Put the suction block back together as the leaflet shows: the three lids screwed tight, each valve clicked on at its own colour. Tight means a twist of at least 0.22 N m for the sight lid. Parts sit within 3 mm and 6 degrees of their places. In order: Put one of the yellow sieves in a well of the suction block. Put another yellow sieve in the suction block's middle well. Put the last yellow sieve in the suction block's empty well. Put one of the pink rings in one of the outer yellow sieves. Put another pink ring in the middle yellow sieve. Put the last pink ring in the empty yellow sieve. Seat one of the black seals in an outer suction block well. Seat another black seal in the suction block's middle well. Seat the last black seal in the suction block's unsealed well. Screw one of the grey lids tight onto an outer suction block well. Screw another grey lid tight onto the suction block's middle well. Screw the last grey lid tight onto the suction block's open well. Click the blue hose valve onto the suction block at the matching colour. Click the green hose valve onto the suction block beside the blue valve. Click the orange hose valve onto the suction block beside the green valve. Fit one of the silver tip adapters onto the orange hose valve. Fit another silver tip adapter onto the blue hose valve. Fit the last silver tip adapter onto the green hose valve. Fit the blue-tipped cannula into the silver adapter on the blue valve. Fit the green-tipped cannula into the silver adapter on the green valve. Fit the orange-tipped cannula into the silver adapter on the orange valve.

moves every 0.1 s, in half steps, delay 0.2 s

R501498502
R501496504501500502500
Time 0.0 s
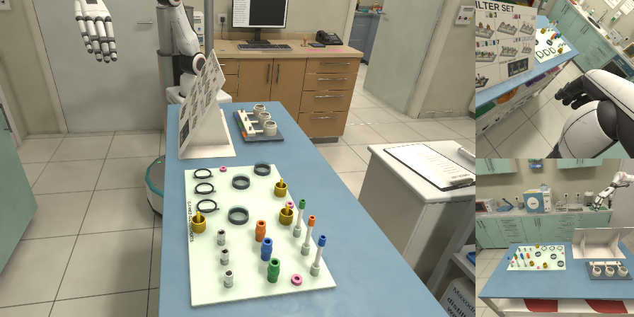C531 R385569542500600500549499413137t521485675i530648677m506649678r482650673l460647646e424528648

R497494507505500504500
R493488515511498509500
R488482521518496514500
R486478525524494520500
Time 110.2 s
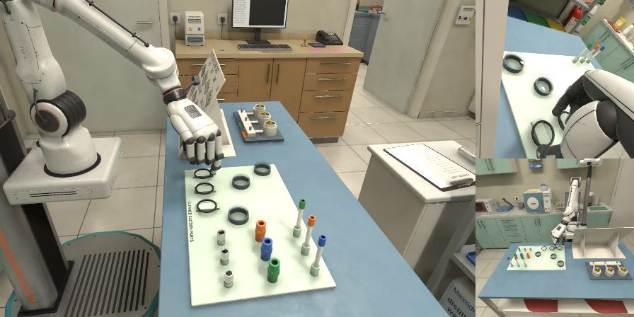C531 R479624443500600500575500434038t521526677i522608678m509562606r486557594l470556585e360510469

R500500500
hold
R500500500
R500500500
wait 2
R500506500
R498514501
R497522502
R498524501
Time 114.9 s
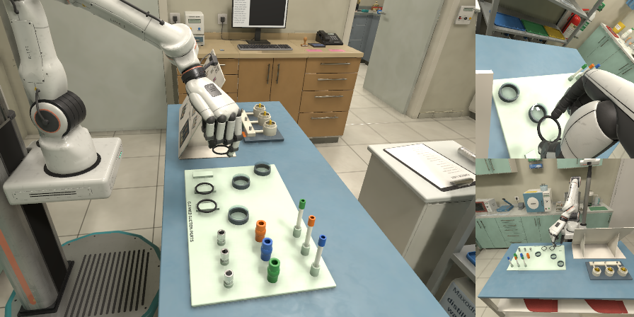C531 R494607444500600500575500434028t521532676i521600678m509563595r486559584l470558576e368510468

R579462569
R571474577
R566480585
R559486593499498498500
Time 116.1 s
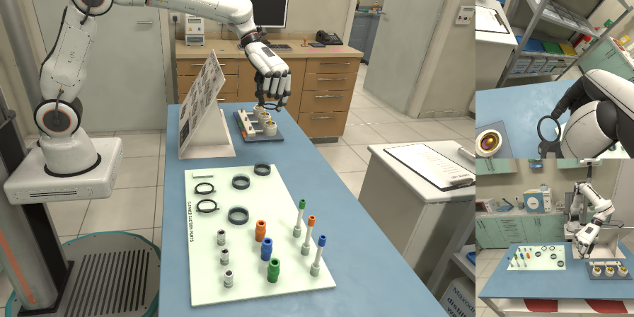C531 R530596498500600499576499435028t521532676i521600678m509563595r486559584l470558576e406519482

R489528604
R490528606
R490526606
R487526605500498500500
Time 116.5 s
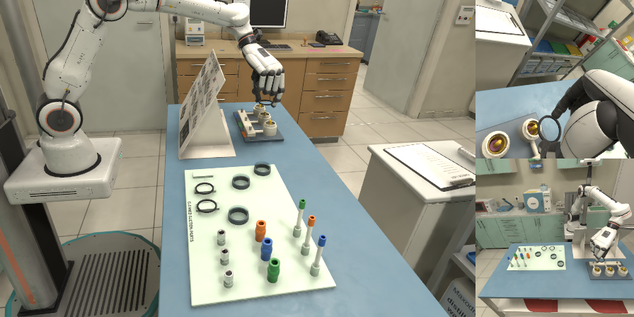C531 R529602522500600499576499435028t522533676i521601678m509563595r486559584l470558576e411524491

R488526603
R489530594
R492534577
R494534544
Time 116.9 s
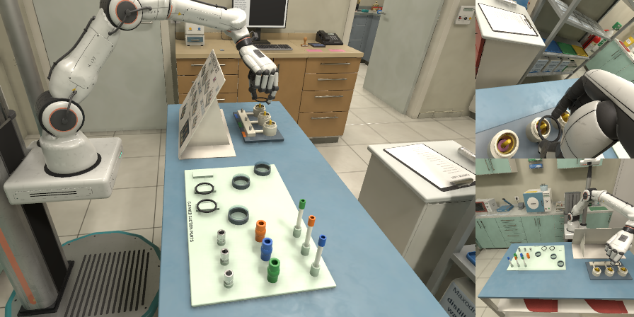C531 R527608545500600498576499435028t522533676i521601678m509563595r486559584l470558576e416532503

R498528514
R499512498
R499502496
R499498496
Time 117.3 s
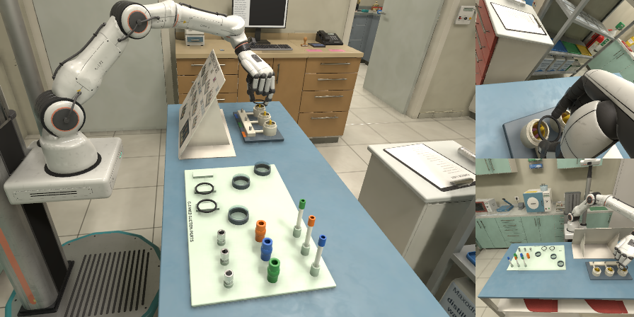C531 R526615556500600498576499435028t522533676i521601678m509563594r486559584l470558576e419538510

hold
hold
hold
R498496497
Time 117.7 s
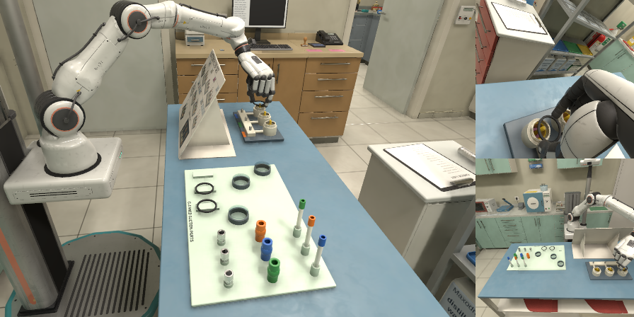C531 R526616556500600499576499435028t522533676i521601678m509563594r486559584l470558576e419538509

hold
R498496497
Rt500505499i501495499
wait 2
R500502503
R502508506
R503510508
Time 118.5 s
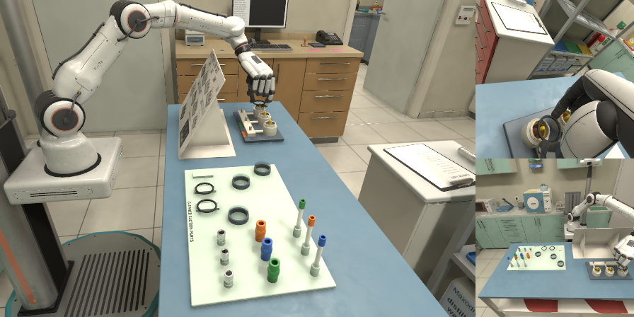C531 R526616556500600499576499435028t522533676i521601678m509563594r486559584l470558576e419537509

R504510505
R501506502502500499500
R500506500
R499508498
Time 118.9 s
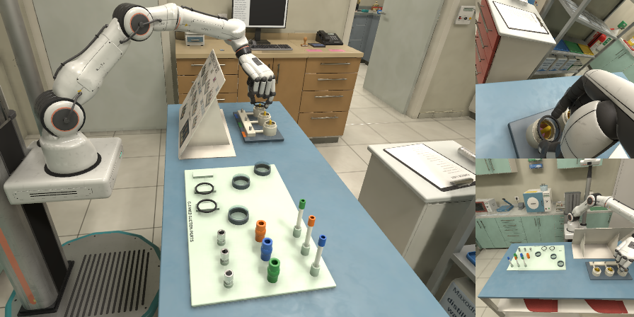C531 R527618558500600498576499435028t522533676i521601678m509563594r486559584l470558576e420539511

R499510498
R498510497
R498510497
hold
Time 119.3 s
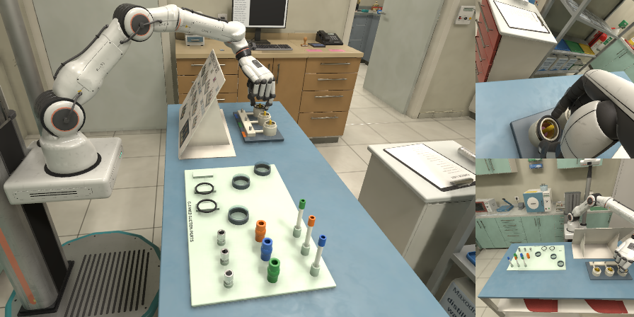C531 R527621558500600499576499435028t522533676i521601678m509563594r486559584l470558576e420540511

hold
hold
Rt499504500i500496500
Rt500501500i500499500
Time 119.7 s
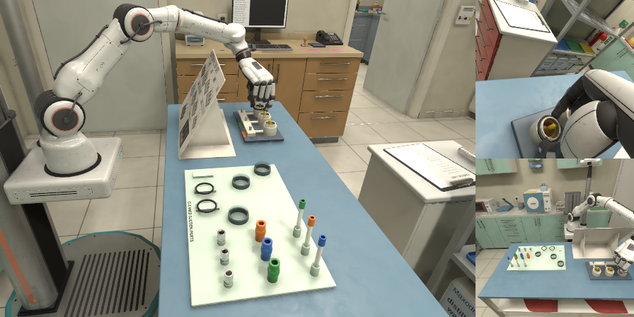C531 R527622558500600499576499435028t522533676i521601678m509563594r486559584l470558576e420540511

Rt500499500i500501500
Ri500501500
Rt500498500i500502500
Rt500497500i500502500
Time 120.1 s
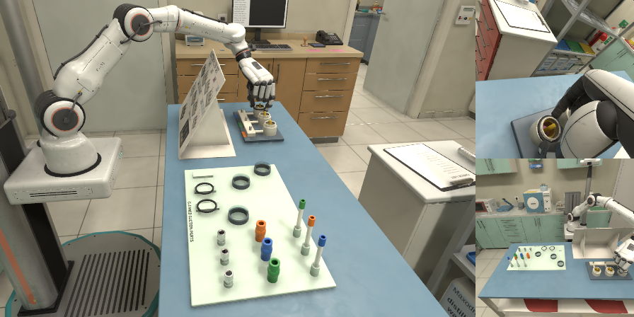C531 R527622558500600499576499435030t522531676i521602678m509563594r486559584l470558576e420540511

Rt500496500i500504500
Rt500496500m500499504r500499503l500499502
Rm500499507r500500504
Ri500501500m500500508r499501505l500499502
